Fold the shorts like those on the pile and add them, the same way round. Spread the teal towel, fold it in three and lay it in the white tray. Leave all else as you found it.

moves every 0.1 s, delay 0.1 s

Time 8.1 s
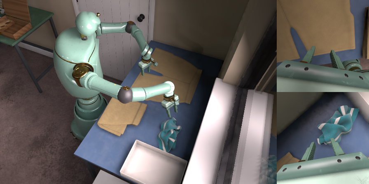C551 R556806450524593471423500436051e479734433 L512806547500600500424500435050e481747610

B516510518
B514508516
B512508514
B510507512
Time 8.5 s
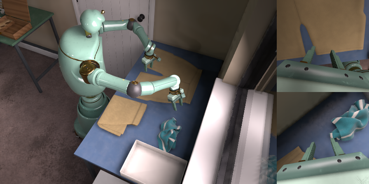C551 R566806463526593473427500432051e491734443 L517806557500600500427500431050e483747620

L499499500 B509505510
B507504508
B505503505
B503502503
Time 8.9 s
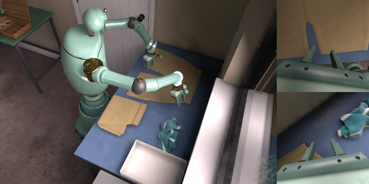C551 R571806470526593473429500430051e497734448 L520806563500600500429500429050e484747625

hold
hold
hold
hold
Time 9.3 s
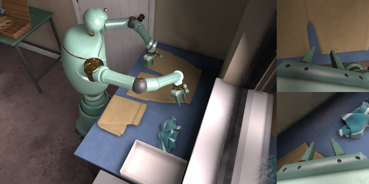C551 R572806471526593474429500430051e498734450 L520806564500600500429500429050e484747626

B502501502
B504502506
B506504509
B509505512
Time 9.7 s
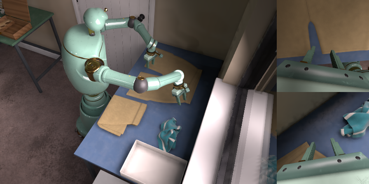C551 R574806474527593474430500429051e500734451 L521806566500600500430500428050e484747627

B512506515
B514508518
B515509520
B517510523
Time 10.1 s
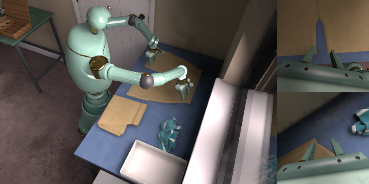C551 R582806486528593475433500425051e508734459 L524806576500600500434500425050e485747635

B519511525
B520512526
B521513528
B522513530
